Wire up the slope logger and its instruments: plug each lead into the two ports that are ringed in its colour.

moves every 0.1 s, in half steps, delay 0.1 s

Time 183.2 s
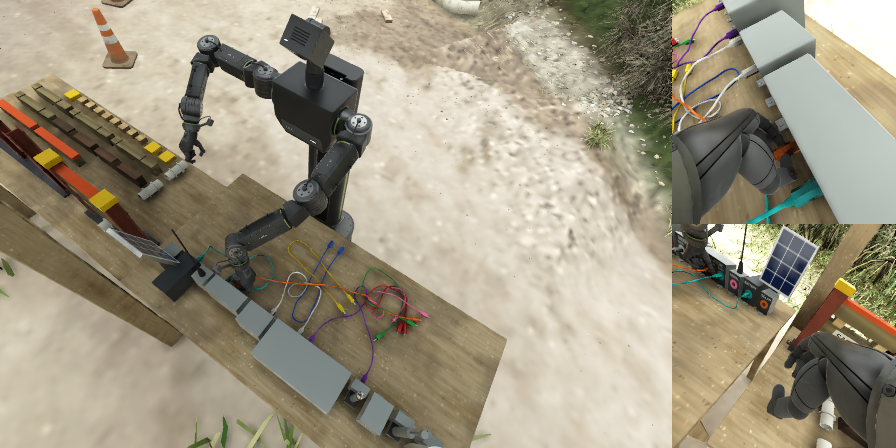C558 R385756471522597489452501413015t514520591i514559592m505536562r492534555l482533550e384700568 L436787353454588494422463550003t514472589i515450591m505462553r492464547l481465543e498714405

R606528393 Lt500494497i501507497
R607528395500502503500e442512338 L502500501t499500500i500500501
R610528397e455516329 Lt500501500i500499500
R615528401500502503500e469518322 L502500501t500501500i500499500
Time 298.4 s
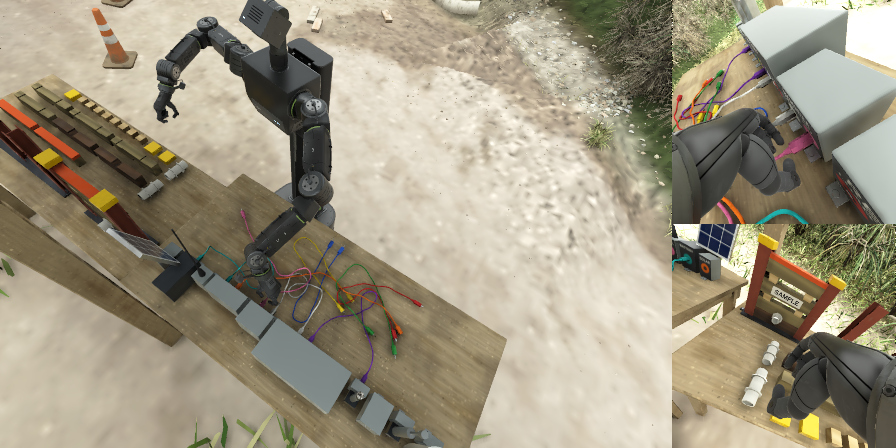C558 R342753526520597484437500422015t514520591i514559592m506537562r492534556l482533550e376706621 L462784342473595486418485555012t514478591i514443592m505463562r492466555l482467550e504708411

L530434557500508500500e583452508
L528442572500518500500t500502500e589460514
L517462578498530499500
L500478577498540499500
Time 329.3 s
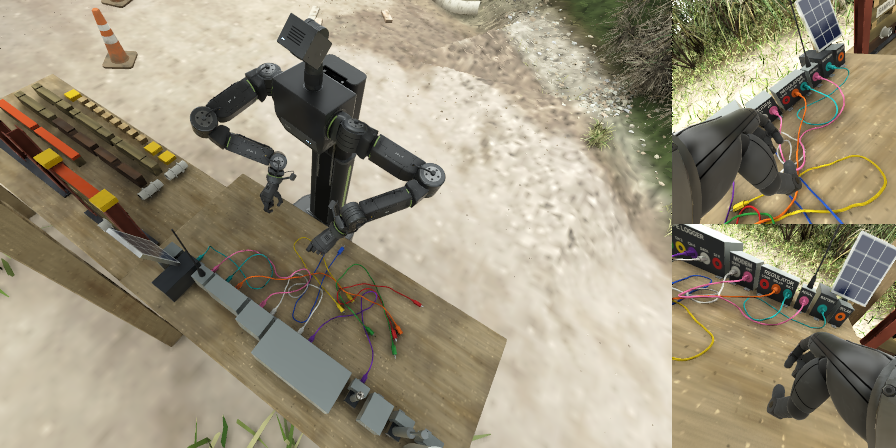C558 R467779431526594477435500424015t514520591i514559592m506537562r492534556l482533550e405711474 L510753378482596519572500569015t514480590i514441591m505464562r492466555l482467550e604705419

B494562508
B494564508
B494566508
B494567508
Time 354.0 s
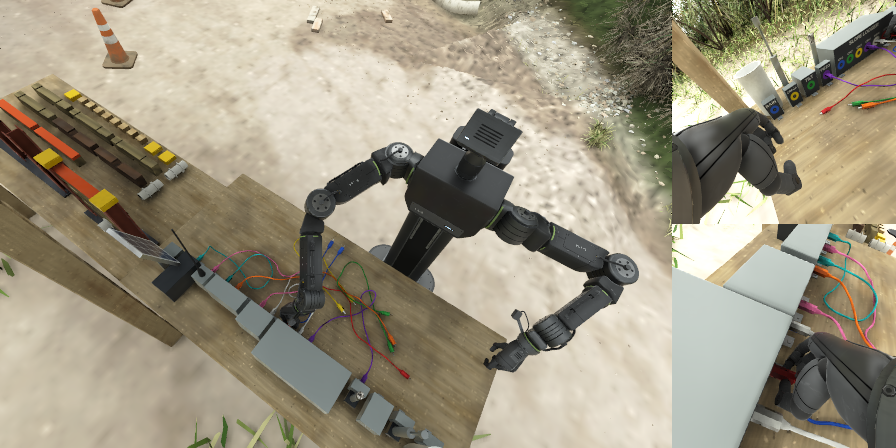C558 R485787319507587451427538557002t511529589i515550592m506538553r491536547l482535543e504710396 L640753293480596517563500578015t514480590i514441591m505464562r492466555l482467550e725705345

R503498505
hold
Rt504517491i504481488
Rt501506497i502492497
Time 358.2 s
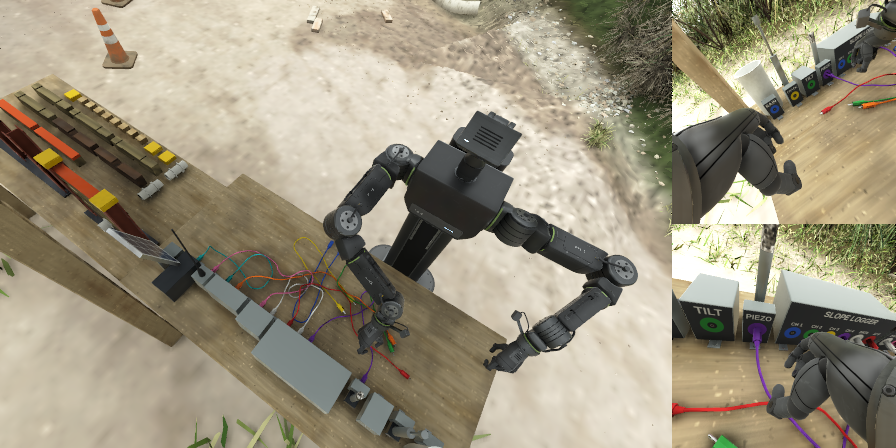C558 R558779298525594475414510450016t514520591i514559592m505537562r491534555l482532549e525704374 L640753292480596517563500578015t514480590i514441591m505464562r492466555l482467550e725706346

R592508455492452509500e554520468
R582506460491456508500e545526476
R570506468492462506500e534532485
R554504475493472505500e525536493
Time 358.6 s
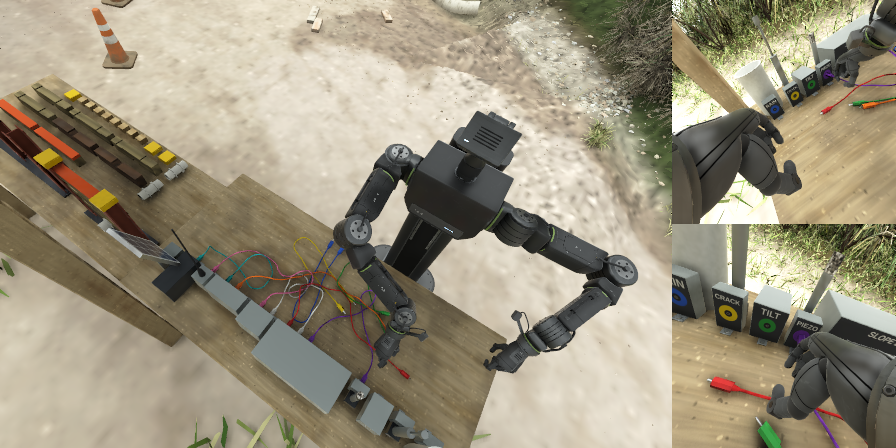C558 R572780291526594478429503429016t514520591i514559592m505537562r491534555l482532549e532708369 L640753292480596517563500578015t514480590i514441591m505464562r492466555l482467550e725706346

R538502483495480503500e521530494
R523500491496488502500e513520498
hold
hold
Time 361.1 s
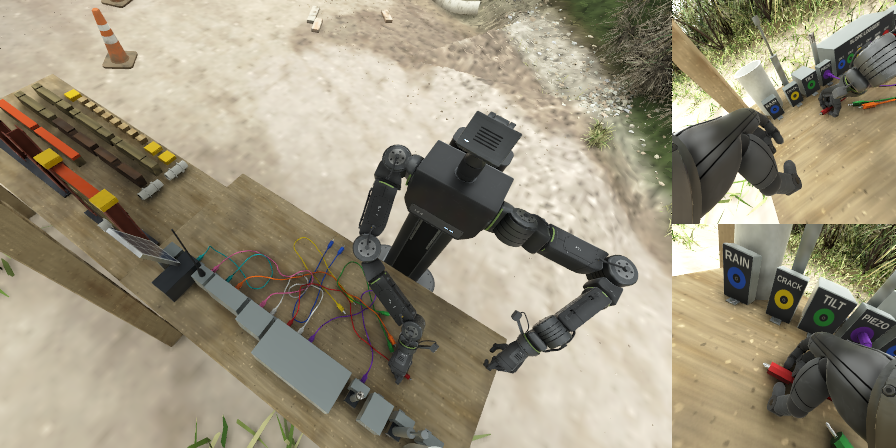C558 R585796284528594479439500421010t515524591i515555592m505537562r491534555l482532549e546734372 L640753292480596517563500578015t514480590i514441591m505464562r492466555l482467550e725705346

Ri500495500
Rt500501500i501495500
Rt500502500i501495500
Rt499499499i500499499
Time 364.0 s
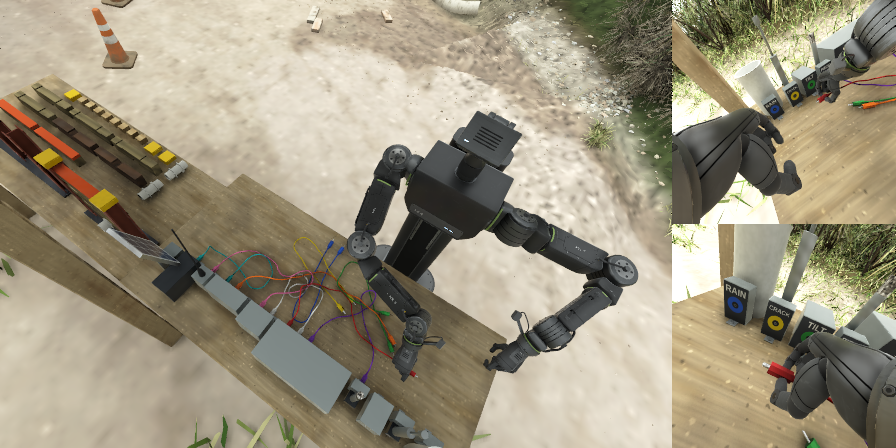C558 R585782284528594479439500421003t515528589i516549591m505538553r492535547l482535543e541731372 L640753292480596517563500578015t514480590i514441591m505464562r492466555l482467550e725705346

hold
R480486514500506500500
R456474526501516498500e463488513
R426456542501526498500e438482523
R402444555504534498500e423472531
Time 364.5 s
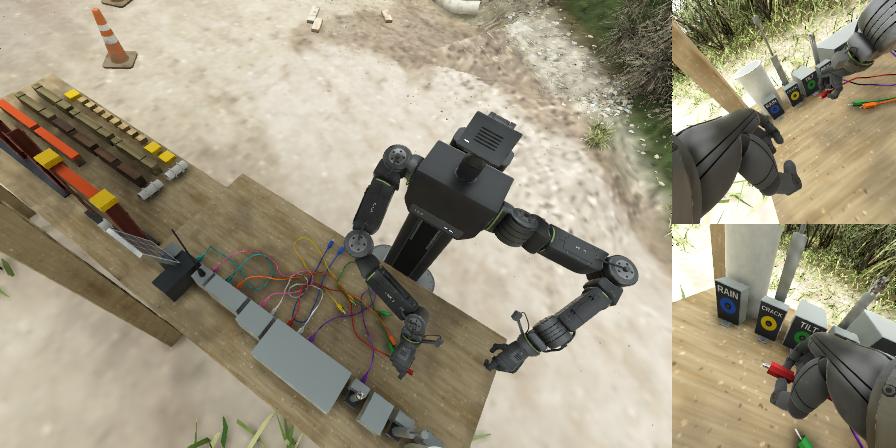C558 R580779286527594478434501425003t515528589i516549591m505538553r492535547l482535543e536730374 L640753292480596517563500578015t514480590i514441591m505464562r492466555l482467550e725705346

R386444565504540498500e412458537
R376454573504542498500e408440539
R374472578504544498500e409424540
R371488581505544497500e413418546
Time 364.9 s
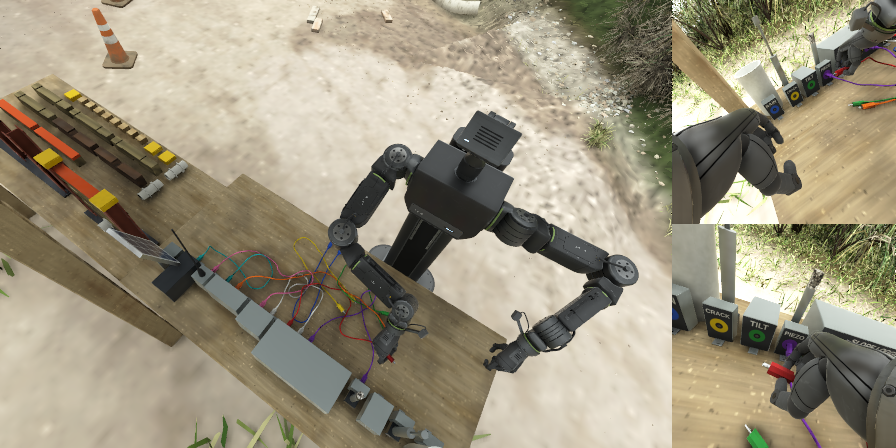C558 R561772296522594474420502441003t515528589i516549591m505538553r492535547l482535543e522722380 L640753292480596517563500578015t514480590i514441591m505464562r492466555l482467550e725705346

R370498583505544497500e421416548
R368506584505544497500e431416549
R368506584505546497500e442410545
R368508584505546497500e448418550
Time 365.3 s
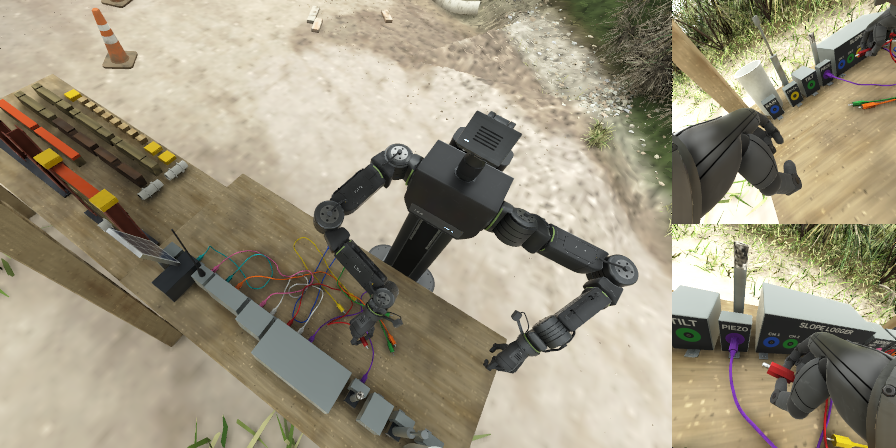C558 R541772308518594471408505461003t515528589i516549591m505538553r492535547l482535543e510709388 L640753292480596517563500578015t514480590i514441591m505464562r492466555l482467550e725705346

R367508583504546495500e452440559
R367508583504546495500e453466570
R368508584504544495500e454482577 Le500496497
R368508584504544495500e460492574
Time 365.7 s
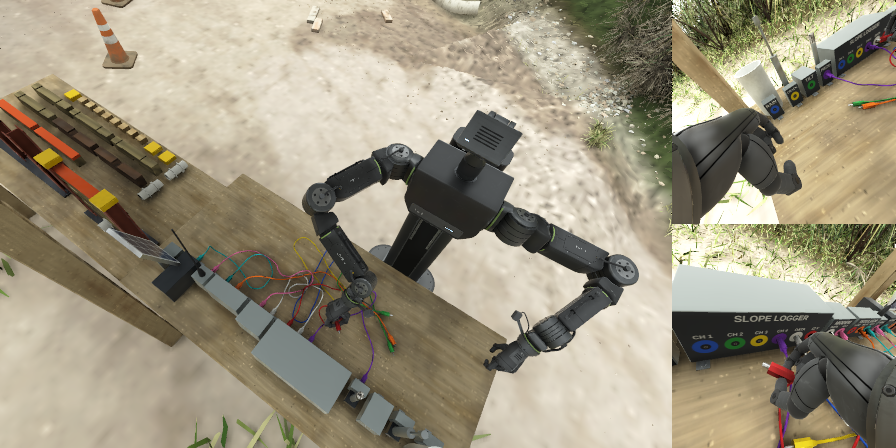C558 R520773320513594469402508485003t515528589i516549591m505538553r492535547l482535543e502702398 L640753292480596517563500578015t514480590i514441591m505464562r492466555l482467550e725704346

R370508583503544497500e463494576
R370508583503544497500e467498577
R373508583501544496500e473504574
R371508584501544496500e478502571 Le500498497
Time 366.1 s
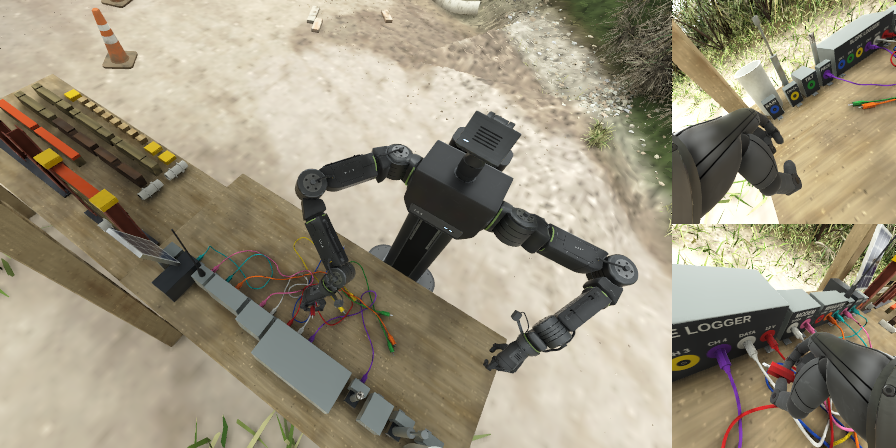C558 R499775333507594467401511508003t515528589i516549591m505538553r492535547l482535543e496701411 L640753292480596517563500578015t514480590i514441591m505464562r492466555l482467550e725705346

R371508584501544496500e481502568
R371510584501544496500e485502563
R371508581500544497500e488504556
R371510581500544497500t504521488i505479485r500501499e491504550
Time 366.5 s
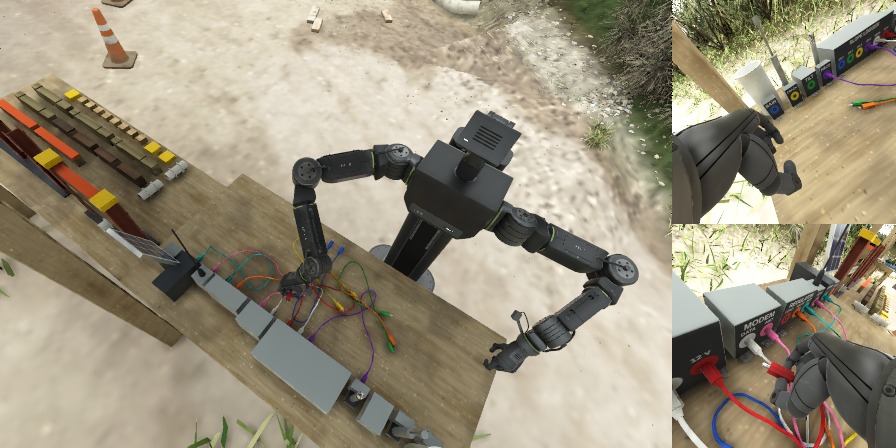C558 R478776345502594467406513532003t515528589i516549591m505538553r492535547l482535543e493701421 L640753292480596517563500578015t514480590i514441591m505464562r492466555l482467550e725704346

R372514577500544497500e495506536
R376520570500542497500 Le498508499
R397536546500536497500
R423550518500528497500
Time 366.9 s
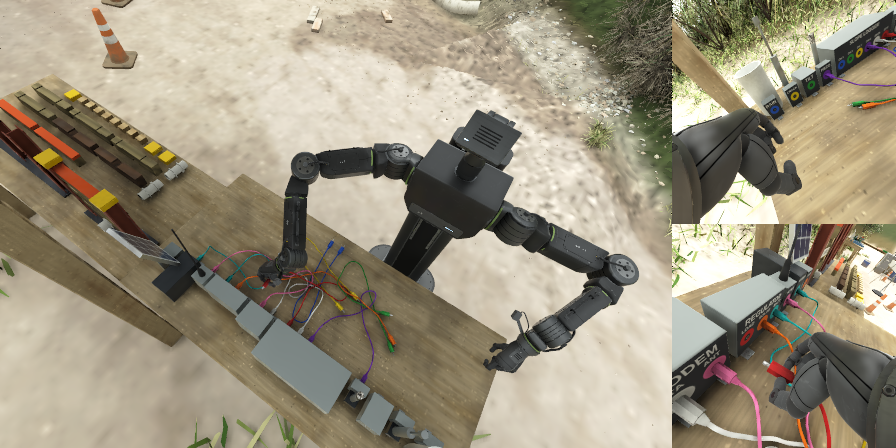C558 R458780356497594467416515552003t516528589i515549591m505538553r492536547l482535543e492703426 L640753293480596517563500578015t514480590i514441591m505464562r492466555l482467550e725705346

R453552493500518500500
R472544481500510500500
R484530481
R490514484
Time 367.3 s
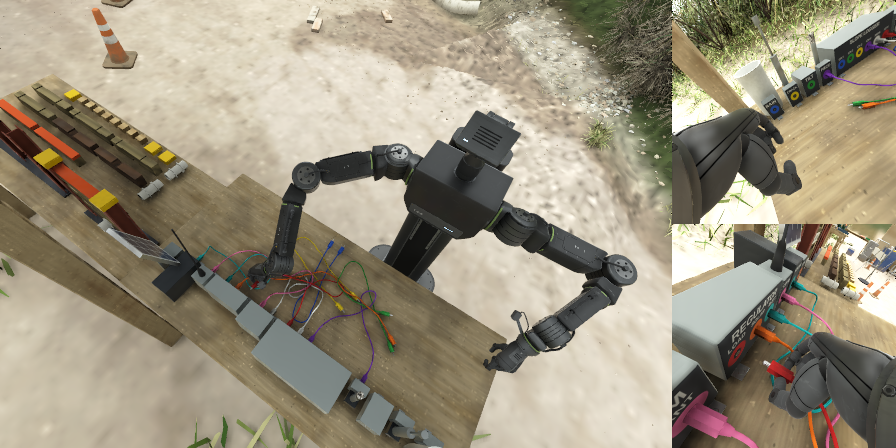C558 R452787354495594467421516559003t516528589i515549591m505538553r492536547l482535543e494709419 L640753292480596517563500578015t514480590i514441591m505464562r492466555l482467550e725706346

hold
R498500496
hold
hold
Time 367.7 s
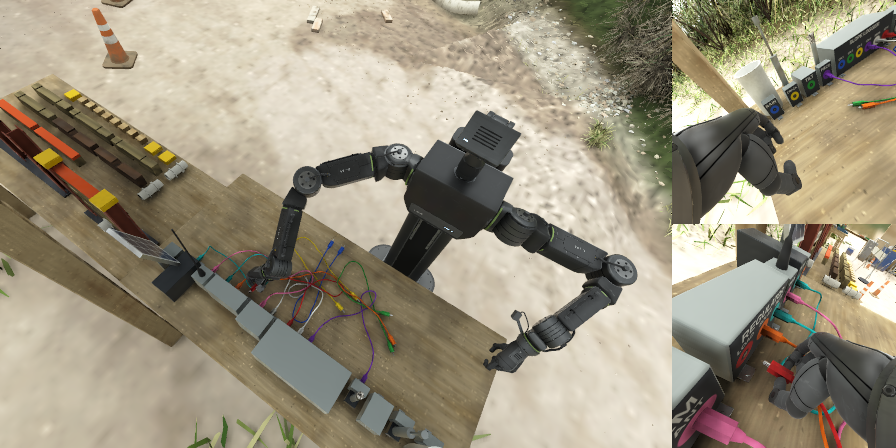C558 R451788353494594467421516559003t516528589i515549591m505538553r492536547l482535543e495709418 L640753292480596517563500578015t514480590i514441591m505464562r492466555l482467550e725706346

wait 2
R495498496499494502500
R492498491499488502500
R488498487499484502500
R488498487499484502500
R488498487500488500500
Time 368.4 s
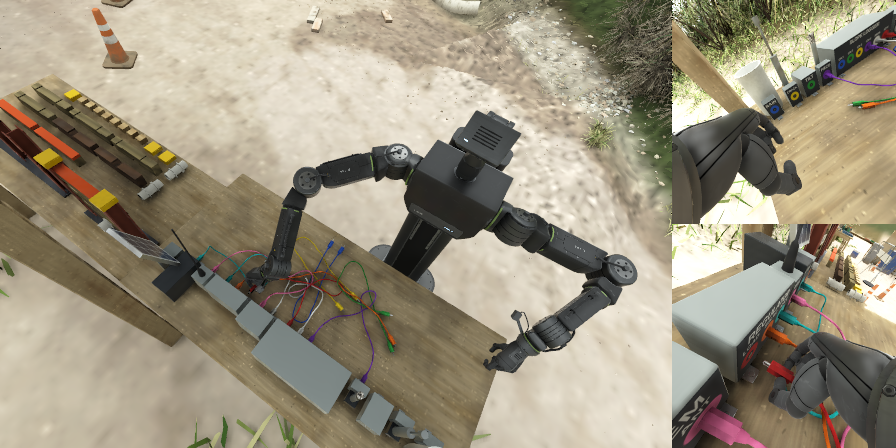C558 R450788351496594466417516554003t516528589i515549591m505538553r492536547l482535543e495710417 L640753292480596517563500578015t514480590i514441591m505464562r492466555l482467550e725706346

R492498488
R494498489
R494498489
R492498491
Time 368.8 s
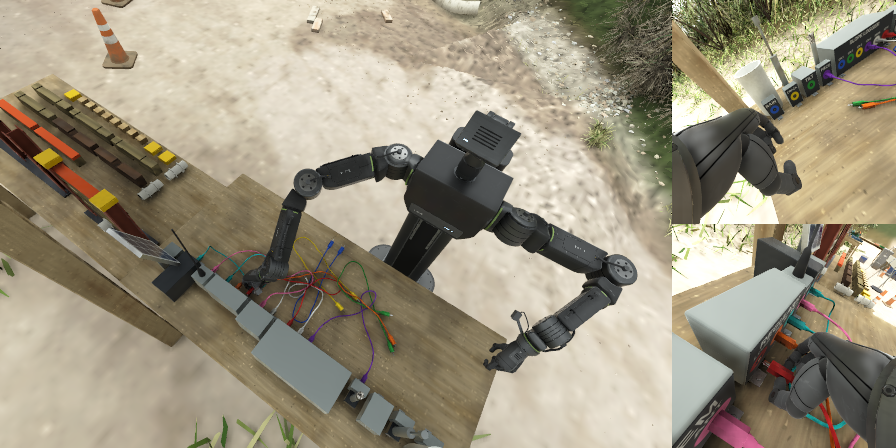C558 R448788349497594467415516551003t516528589i515549591m505538553r492536547l482535543e495710415 L640753292480596517563500578015t514480590i514441591m505464562r492466555l482467550e725706346

R494498492
hold
R497498497
hold
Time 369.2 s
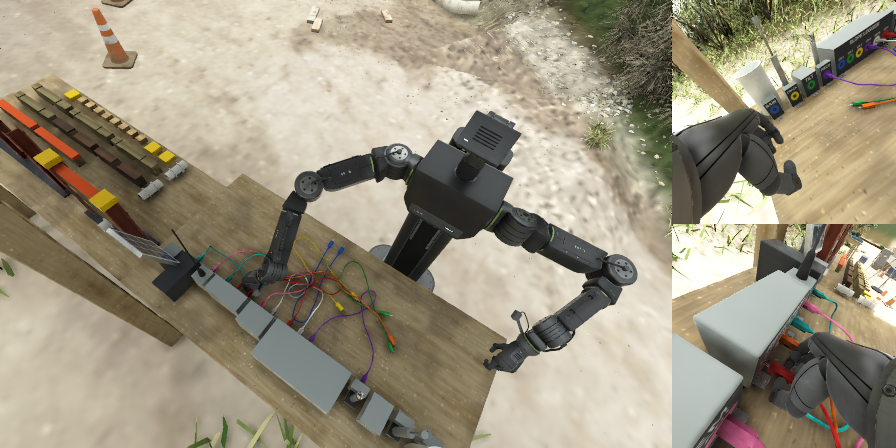C558 R447788348497594467415516551003t516528589i515549591m505538553r492536547l482535543e496711414 L640753293480596517563500578015t514480590i514441591m505464562r492466555l482467550e725706346

hold
hold
R498500496
R497500492
R496500489
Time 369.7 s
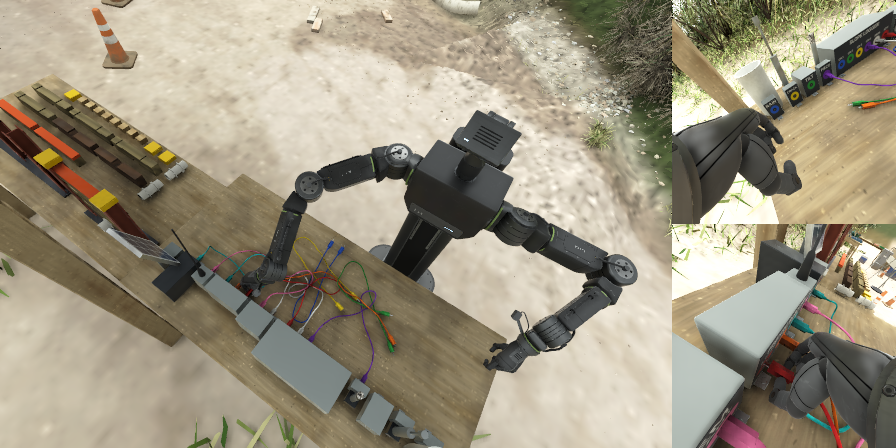C558 R447788348497594467415515551003t516528589i515549591m505538553r492536547l482535543e496711413 L640753293480596517563500578015t514480590i514441591m505464562r492466555l482467550e725706346

R495500488t502520488i505479483
R495500488
R495498488
R493498486
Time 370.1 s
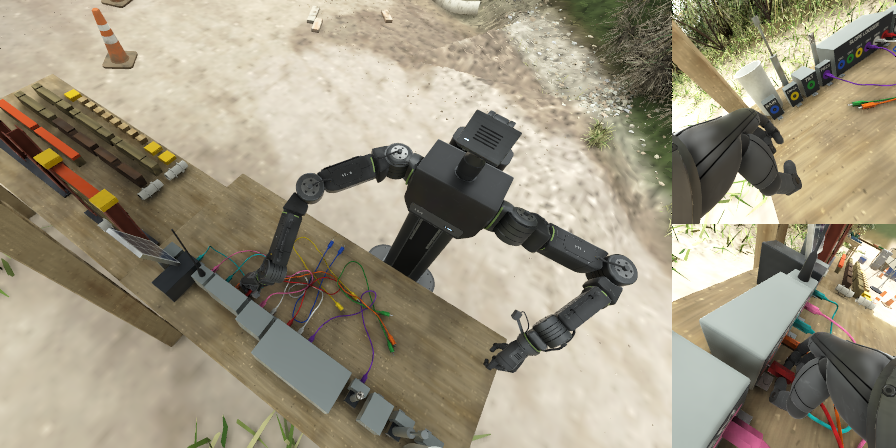C558 R447788347497594467415515551003t516528589i515549591m505538553r492536547l482535543e497712412 L640753293480596517563500578015t514480590i514441591m505464562r492466555l482467550e725706346

R496498486
R496498486
R496498486
hold
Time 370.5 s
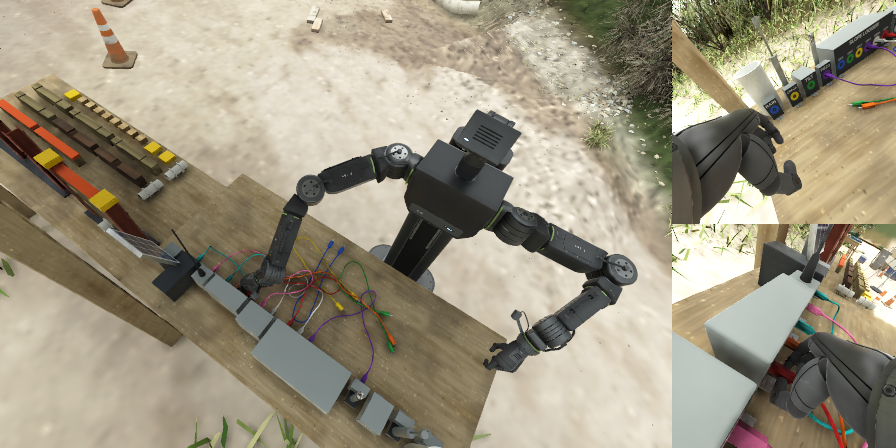C558 R446788346497594467416515551003t515528589i515549591m505538553r492536547l482535543e497712410 L640753293480596517563500578015t514480590i514441591m505464562r492466555l482467550e725705345

Rt503521487i505479484
hold
hold
R498498496
R500500503
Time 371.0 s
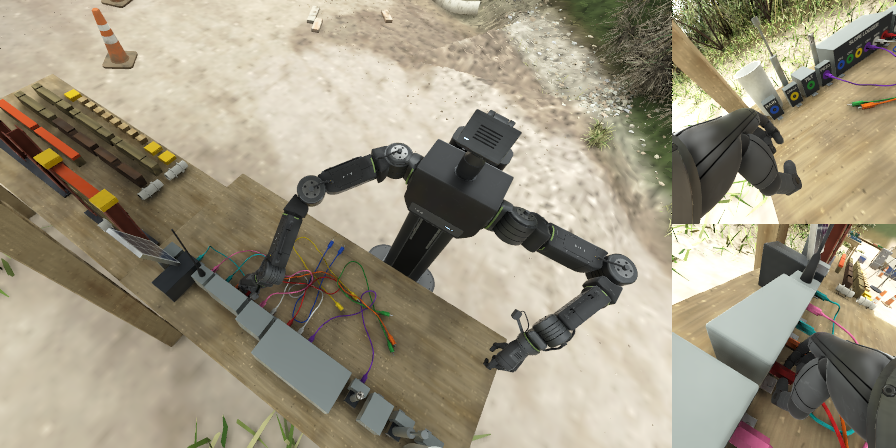C558 R446788346497594466416515551002t514529589i515550591m505538553r492536547l482535543e498712410 L640753293480596517563500578015t514480590i514441591m505464562r492466555l482467550e725705346

R502500507
R502500507
R503498505
Rt502516491i504483489
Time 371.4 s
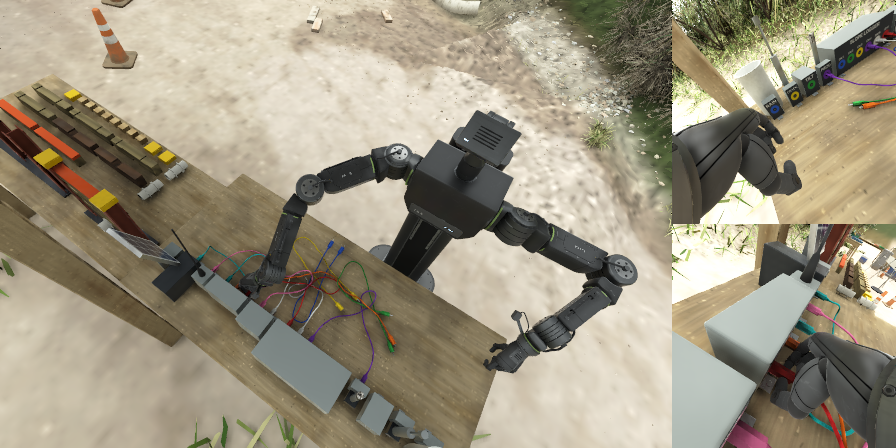C558 R446788346497594466415515551003t515529589i515550591m505538553r492536547l482535543e497712412 L640753292480596517563500578015t514480590i514441591m505464562r492466555l482467550e725705346

Rt500506497i501493497
R502498501t499500500i500499500
Rt499499500i500501500
Rt500498499i500501499
Rt500498499i500501499
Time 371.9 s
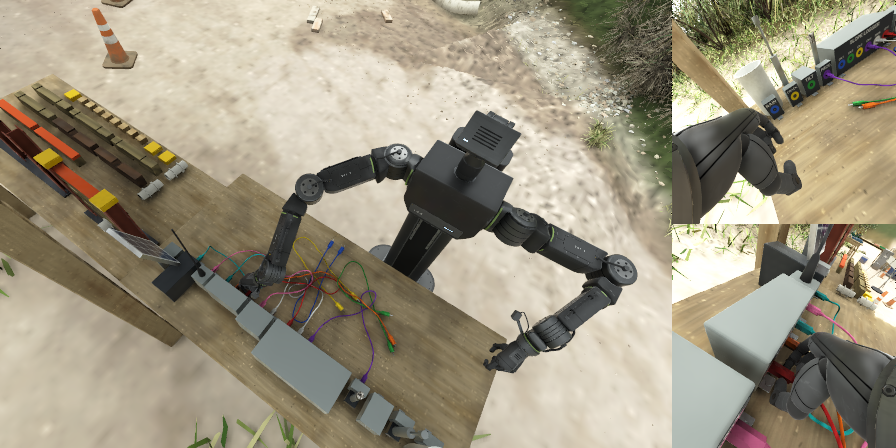C558 R446788346497594467415515551006t515527589i515552592m505538553r492536547l482535543e497712412 L640753292480596517563500578015t514480590i514441591m505464562r492466555l482467550e725706346

R500498503t499496500i499504499m500500501r500499501l500499501
R502486507t499496501i499505499m500499505
R504468511t500498502i500505500m500500505r500500504l500498504
R513448525i499504500m500500505r500499504l500499503
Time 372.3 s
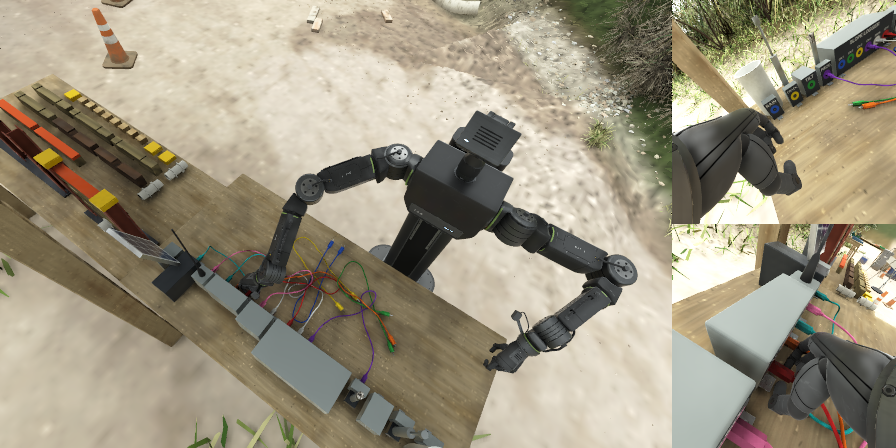C558 R447787346497594467415515551011t514522589i514556591m505537556r492535548l481534544e496711413 L640753292480596517563500578015t514480590i514441591m505464562r492466555l482467550e725706346

R525434535t500498501i500503501m500500505r500499506l501499505e480452557
R549432548499492502500
R570440550500482500500r500499504l501500503
R590460536500470503500t500499500m500500501r500500502
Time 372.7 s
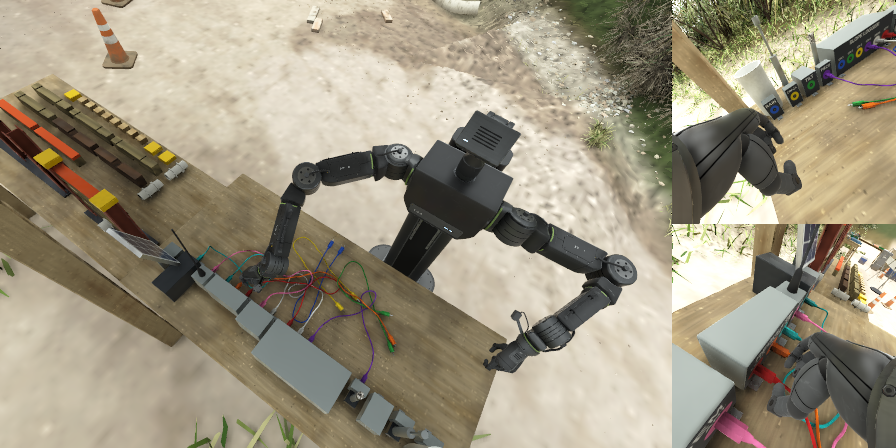C558 R451777351497594466414515549015t514521591i514559592m505537561r492534554l482533549e493703424 L640753292480596517563500578015t514480590i514441591m505464562r492466555l482467550e725706346

R600480516500460503500l500500501
R605494498500452503500
R607502487500450503500e499494520
R608506482500448503500
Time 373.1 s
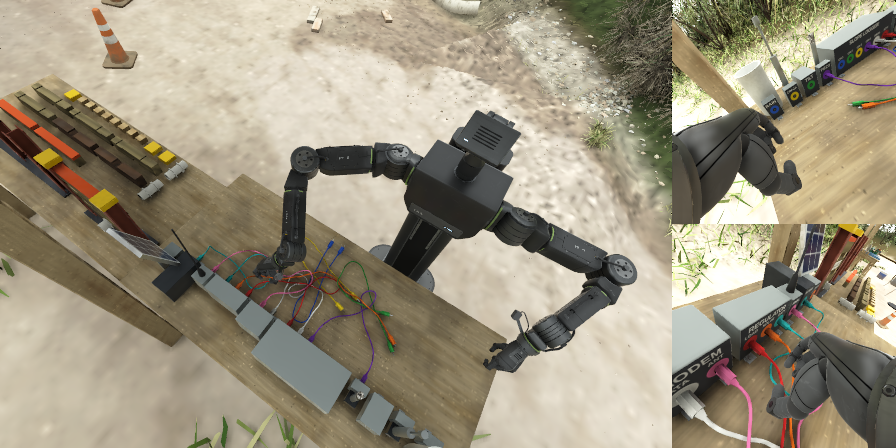C558 R466774354502594466406513530016t514520591i514559592m505537562r492534556l482533550e492702433 L640753293480596517563500578015t514480590i514441591m505464562r492466555l482467550e725706346

R608506482500448503500
R608508482500448503500
R608506482500448503500
R606508481497450503500e500502494
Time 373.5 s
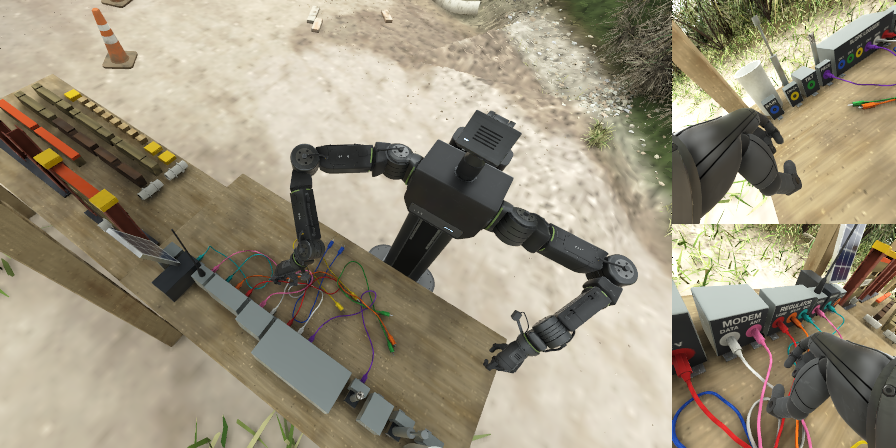C558 R483775351509594468401511503016t514520591i514559592m505537562r492534556l482533550e492702433 L640753292480596517563500578015t514480590i514441591m505464562r492466555l482467550e725705346

R606506481497450503500
R605506483497450503500
R606506481497448503500
R605508483497448503500
